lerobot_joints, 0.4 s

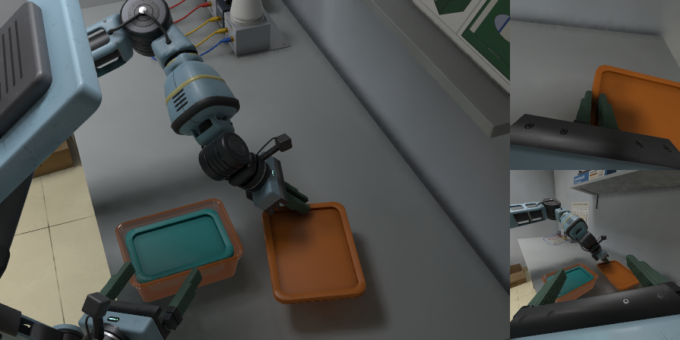R joints 56 29 5 140 -92 70 -28, 425 -138 1065, 40 91 -7, 87 -36 32, 110. L joints 143 29 -123 102 -128 59 96, 661 165 884, 71 7 -70, 10 -100 0, 13. Torso joints 329. Camera 558 -712 1842, 1 71 -70, 100 -1 0
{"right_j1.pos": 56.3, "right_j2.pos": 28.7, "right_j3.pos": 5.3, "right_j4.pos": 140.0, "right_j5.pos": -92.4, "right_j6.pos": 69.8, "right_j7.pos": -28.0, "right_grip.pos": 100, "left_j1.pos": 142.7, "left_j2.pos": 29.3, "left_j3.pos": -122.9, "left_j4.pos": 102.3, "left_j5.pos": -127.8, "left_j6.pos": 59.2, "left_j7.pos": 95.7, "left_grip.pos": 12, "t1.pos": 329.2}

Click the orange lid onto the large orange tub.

{"right_j1.pos": 56.3, "right_j2.pos": 28.7, "right_j3.pos": 5.3, "right_j4.pos": 140.0, "right_j5.pos": -92.4, "right_j6.pos": 69.8, "right_j7.pos": -28.0, "right_grip.pos": 100, "left_j1.pos": 147.4, "left_j2.pos": 40.0, "left_j3.pos": -119.7, "left_j4.pos": 107.1, "left_j5.pos": -120.5, "left_j6.pos": 48.4, "left_j7.pos": 72.1, "left_grip.pos": 0, "t1.pos": 329.0}
